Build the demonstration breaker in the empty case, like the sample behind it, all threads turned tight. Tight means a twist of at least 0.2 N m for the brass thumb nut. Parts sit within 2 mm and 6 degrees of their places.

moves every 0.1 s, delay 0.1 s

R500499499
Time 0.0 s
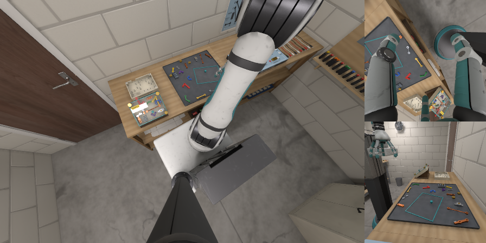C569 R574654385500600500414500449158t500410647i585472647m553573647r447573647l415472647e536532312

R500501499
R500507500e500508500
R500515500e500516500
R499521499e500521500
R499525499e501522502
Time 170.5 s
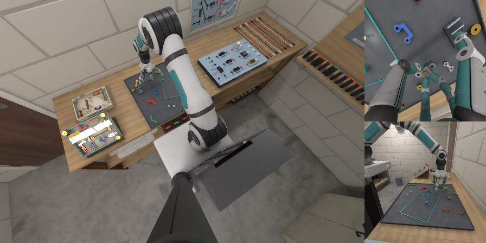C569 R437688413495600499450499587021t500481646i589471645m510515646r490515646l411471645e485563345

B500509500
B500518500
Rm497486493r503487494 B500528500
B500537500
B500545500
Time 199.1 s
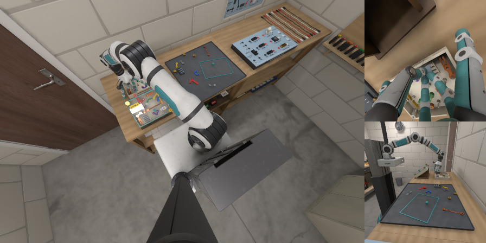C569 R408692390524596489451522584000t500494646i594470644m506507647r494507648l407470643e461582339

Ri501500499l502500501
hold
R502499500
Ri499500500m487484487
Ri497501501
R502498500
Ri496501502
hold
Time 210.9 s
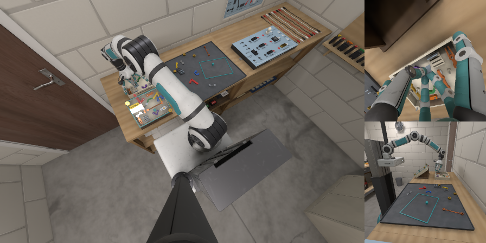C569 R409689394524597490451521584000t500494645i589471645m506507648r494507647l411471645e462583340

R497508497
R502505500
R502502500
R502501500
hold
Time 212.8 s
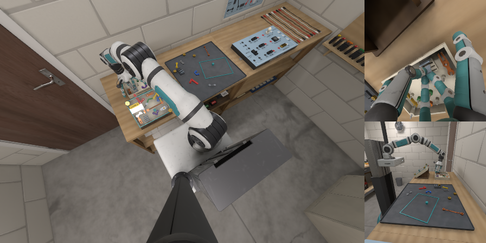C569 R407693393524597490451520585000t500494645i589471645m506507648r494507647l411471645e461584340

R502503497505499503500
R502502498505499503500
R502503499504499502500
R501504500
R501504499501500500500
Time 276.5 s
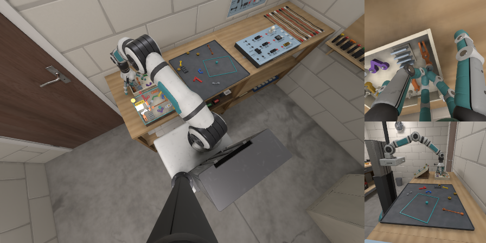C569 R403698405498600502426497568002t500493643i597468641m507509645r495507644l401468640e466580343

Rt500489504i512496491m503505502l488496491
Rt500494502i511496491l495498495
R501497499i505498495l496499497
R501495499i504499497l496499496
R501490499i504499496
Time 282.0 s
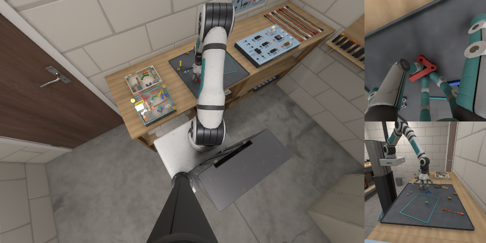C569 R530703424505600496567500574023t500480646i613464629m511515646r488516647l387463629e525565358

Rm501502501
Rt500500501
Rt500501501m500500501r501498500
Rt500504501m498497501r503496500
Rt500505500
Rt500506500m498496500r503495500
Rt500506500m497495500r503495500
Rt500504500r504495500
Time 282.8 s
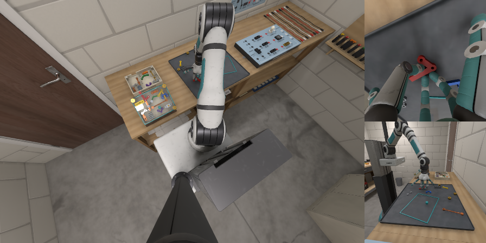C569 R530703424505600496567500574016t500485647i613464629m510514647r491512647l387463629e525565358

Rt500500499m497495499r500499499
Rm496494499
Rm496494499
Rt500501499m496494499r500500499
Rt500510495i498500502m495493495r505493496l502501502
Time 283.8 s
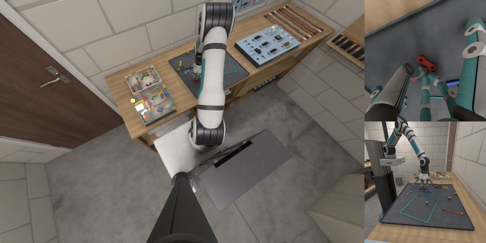C569 R530703424505600496567500574004t500491644i607465634m506509646r494509646l393466634e525565358

Rt500508495i494502504m494491494r505491494l506502504
R500503497t500509495i494502504r506491494l505501503
R500498497t500510494i495502503m493490493r506490493l504501503
R500490497500499500500i496502503m493489492l504501502
R496479498500497500500t500512492i497501502m492489492r507489492l504501502
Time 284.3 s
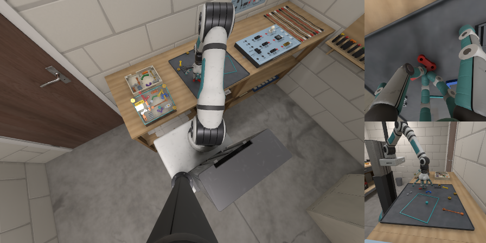C569 R530702423505600495567500574004t500491644i598468640m506508645r494508645l401468640e525563357

R489471500500495500500t500513491i497501502r508489492
R474475500500488501500i497501501m491489491l503501501
R459483500500479502500t500515490i497501501m491488491r509488491l502501502
R445491501500470502500
R437496501500463502500t500516489i498501501m490487490r509487490l503501502
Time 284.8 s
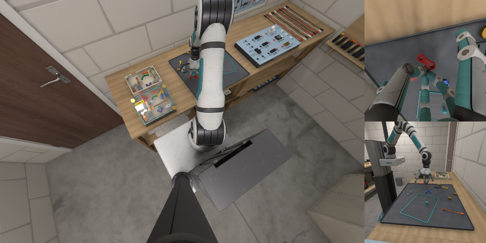C569 R516691424504600497546501589003t500491645i593470643m506508645r494508645l406469642e517558352

R435497501500458502500t500517488i498501502m490486489r510486489l503501501
R435497501500455502500
R437498502500454502500i497501502l502501501
R439499502500454502500
R441498501501454502500
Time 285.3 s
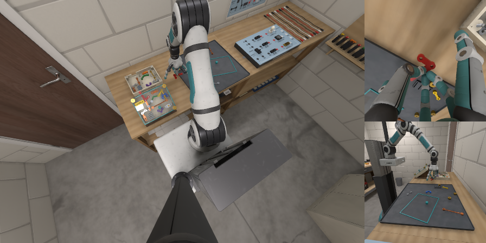C569 R481690425503600499466502594003t500490645i591471645m506508645r494508645l409471644e501561352

R441498501501454502500
R441497501501454502500
R441498501501454501500
R440498502502454501500
R438498502502454500500
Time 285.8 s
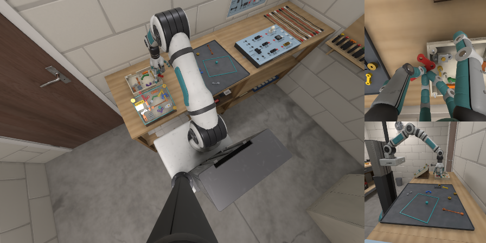C569 R447689426500600502406500533003t500490645i590471645m506508645r494508645l410471645e486569351

R437497502503455500500
R436498502503457500500
R441498501502463500500
R448500501502470500500
R459502501502478500500
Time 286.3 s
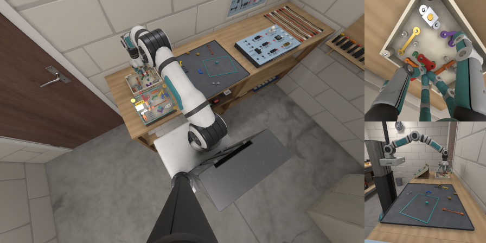C569 R413688428498600506410501457003t500490645i590471645m506508645r494508645l410471645e471586350

R470504501501485500500
R483506501501492501500
R494507500500497501500
R499504499
R501502499
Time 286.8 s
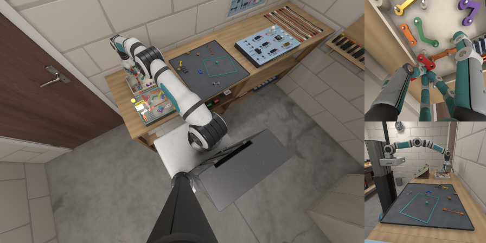C569 R401692428498600506420502440003t500490645i590471645m506508645r494508645l410471645e467598351

R501501500
R502500500
hold
hold
hold
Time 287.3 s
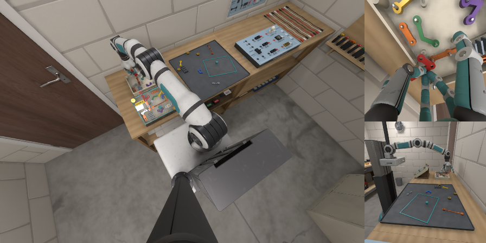C569 R401692428497600506420502440003t500490645i590471645m506508645r494508645l410471645e467598351

hold
hold
R503499500
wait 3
R502499499499500499500
R502500498497500498500
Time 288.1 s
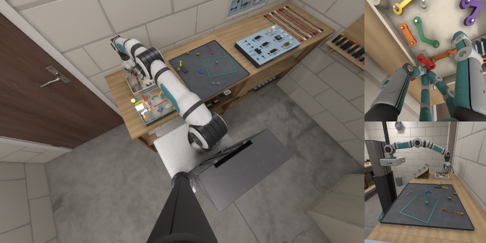C569 R402693428497600506420502440003t500490645i590471645m506508645r494508645l410471645e467599351

R502502498496500497500
R502502499496500497500
R502502499
R502503499499500500500
R502503498
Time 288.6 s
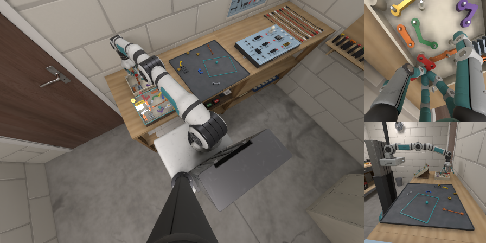C569 R402694428502600500420502440003t500490645i590471645m506508645r494508645l410471645e466609352

R502504499
R501503499
R502504499
R502502499
R502500499
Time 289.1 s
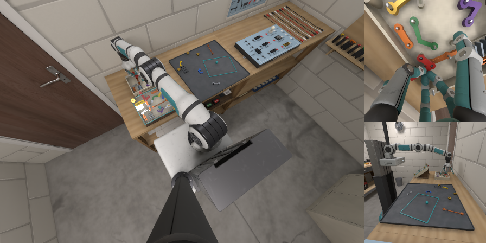C569 R402697428502600500420501440003t500490645i590471645m506508645r494508645l410471645e466611352

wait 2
Rl501500500
Rt500512492i505498497m493491492r507491493l495498497
Rt500501498i513495492m499499498r500499498l487495492
Rt500494502i522493485m503505501r496505501l479493486
Rt500492502i518494487m504506501r496506501l484495489
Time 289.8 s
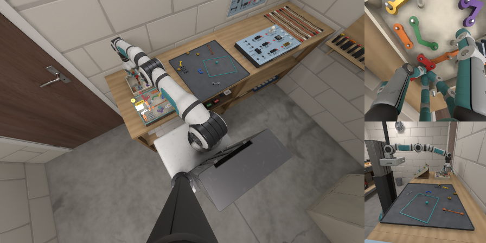C569 R402697428502600500420501440005t500489644i602467638m507509645r493508644l399467638e466611352

Rt500492503i511496491r497506502l488496491
Rt500497501m502503501
R502496499r499501501
R502492499i502500498
R502487499
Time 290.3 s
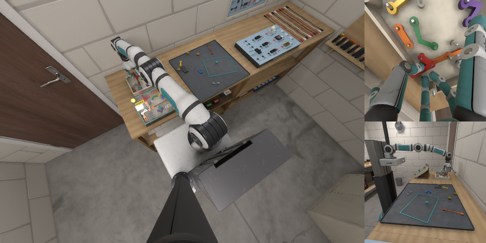C569 R402696428502600500420501440018t500483647i611464631m510514647r490514647l388463629e466610352

R502483499t500498500m501501500r499501500
R505481500500502500500i503499497
R510482501500506500500
R521488505500515500500
R531494509500523500500
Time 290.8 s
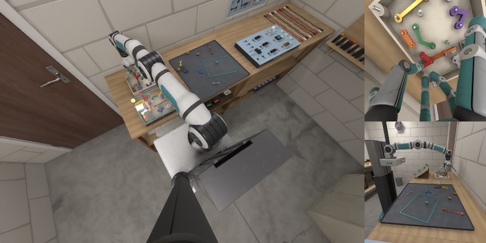C569 R406688429502600500414501449021t500481647i612464630m511515647r489515647l387463629e468600352

R538498511500532500500
R542499512501538500500
R543499512501542500500
R541499511500544500500
R539500511500544500500
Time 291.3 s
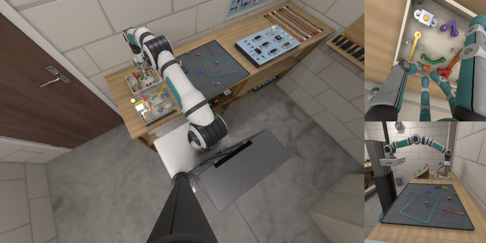C569 R427687436501600500402501519021t500481647i612464630m511515647r489515647l387463629e478587356

R538500511501544500500
R537499511501545500500
R536499511500545500500
R535499510500544500500
R534500510501544500500
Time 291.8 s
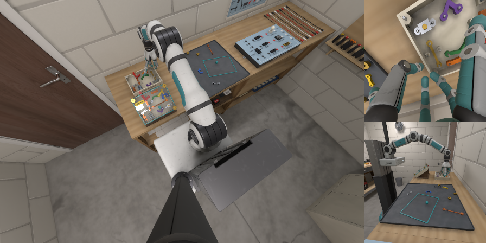C569 R447688442501600500450501586021t500481647i612464630m511515647r489515647l387463629e487582359

R534500510501544500500
R535499510500545500500
R536499510500545500500
R535499511500544500500
R535499511501544500500
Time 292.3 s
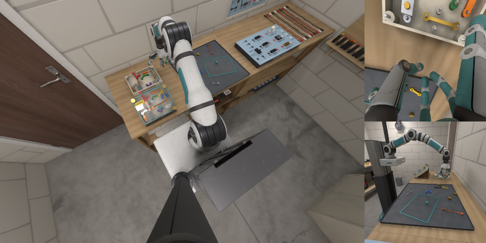C569 R465688448501600500531500595021t500481647i612464630m511515647r489515647l387463629e496580362

R537500510501545500500
R539500511500545500500
R540500512500544501500
R540500512501542500500
R540500512501539500500
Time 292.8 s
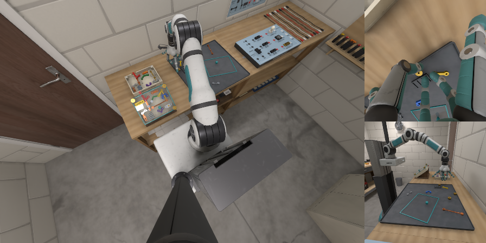C569 R486689455500600500592500540021t500481647i612464630m511515647r489515647l387463629e506581365

R536502511500533500500
R532504509500526500500
R523507506500517500500
R514508503500509500500
R506506501
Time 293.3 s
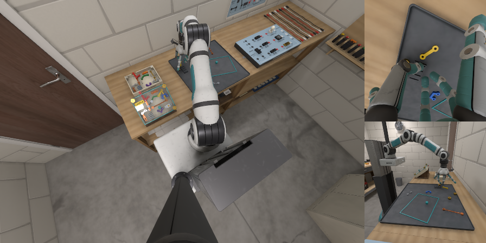C569 R501692459500600500600500498021t500481647i612464630m511515647r489515647l387463629e513586368

hold
R500499499
hold
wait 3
R499499498
hold
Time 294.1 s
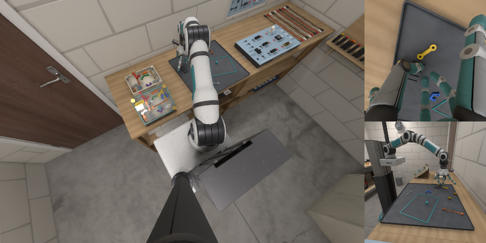C569 R501693459500600500600500498021t500481647i612464630m511515647r489515647l387463629e513586368

hold
R500499499
hold
R499500499
R497500501
R494501504
R490504508
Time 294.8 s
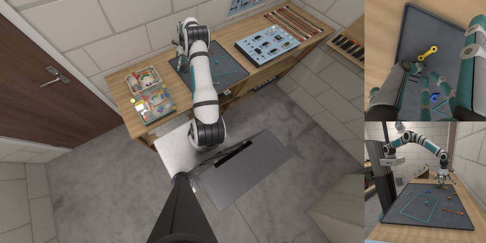C569 R499693460500600500600500498021t500481647i612464630m511515647r489515647l387463629e512588368

R489507510
R491512508
R494517505
R497518501
R499515500
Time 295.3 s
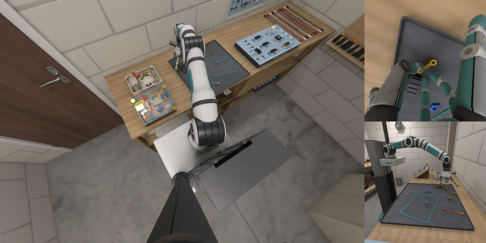C569 R495701464500600499600500498021t500481647i612464630m511515647r489515647l387463629e510600371

R500509499
R500504499
hold
Rm500501500
R500502499500501500500r500501500
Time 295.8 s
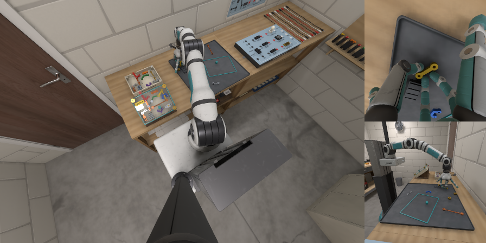C569 R495703465500600500600500498021t500481647i612464630m511515646r489515647l387463629e510602372

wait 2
Rt500501500i501500499m499499500r501499500
Rt500505500m498496500r502496500
hold
Rt500505500m497496500r503496500
R500502498t500505500i502499498m497496500r504496500
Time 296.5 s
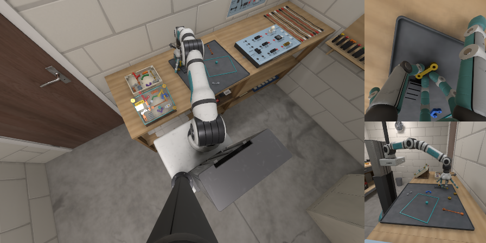C569 R495703465500600500600500497016t500486647i611464631m510513647r489514647l387463629e510602372

Rt500505500m497496500r504496500
Rt500505500m497496500r504495500
Rt500500499m500500499r504494499
Rt500499499m500500499r505493498
Rr506493498
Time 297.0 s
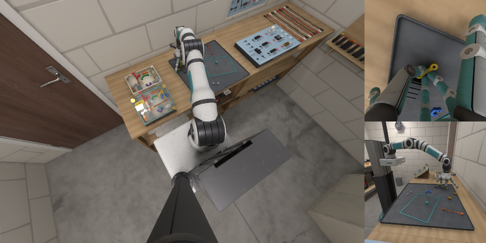C569 R495703465500600500600500497010t500488647i612464630m507511647r491512649l387463629e509602372

Rr506492500
Rr507491500
Rt500505497m497496497r507492495l501500500
Rt500514492i498501502m492489493r510487487l503501503
Rt500520487i495502504m489484489r514481481l506502505
